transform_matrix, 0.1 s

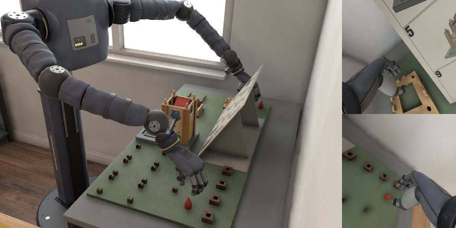R 746 -126 103, 0 0 -100, 96 27 0, 34, tips 15 22 125, 21 71 125, 4 72 125, -12 72 122, -28 73 109. L 548 585 57, 2 0 -100, -95 -33 -2, 40, tips 15 -19 124, 21 -74 125, 4 -75 125, -12 -75 122, -27 -77 109. Base. Camera 1214 -785 784, -56 68 -48, 76 65 2
right matrix: -0.275 0.962 -0.001 0.746 0.962 0.275 -0.001 -0.126 -0.001 -0.002 -1.000 0.103; gripper: 0.034; thumb: 0.015 0.022 0.125; index: 0.021 0.071 0.125; middle: 0.004 0.072 0.125; ring: -0.012 0.072 0.122; little: -0.028 0.073 0.109
left matrix: 0.326 -0.945 0.020 0.548 -0.946 -0.326 0.004 0.585 0.003 -0.020 -1.000 0.057; gripper: 0.040; thumb: 0.015 -0.019 0.124; index: 0.021 -0.074 0.125; middle: 0.004 -0.075 0.125; ring: -0.012 -0.075 0.122; little: -0.027 -0.077 0.109
base: 0.000 0.000 0.000

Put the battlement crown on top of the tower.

right matrix: -0.273 0.962 -0.001 0.746 0.962 0.273 -0.002 -0.126 -0.001 -0.001 -1.000 0.104; middle: 0.004 0.071 0.125; little: -0.028 0.074 0.109
left matrix: 0.334 -0.942 0.019 0.548 -0.943 -0.334 0.004 0.585 0.003 -0.019 -1.000 0.047; middle: 0.004 -0.074 0.125
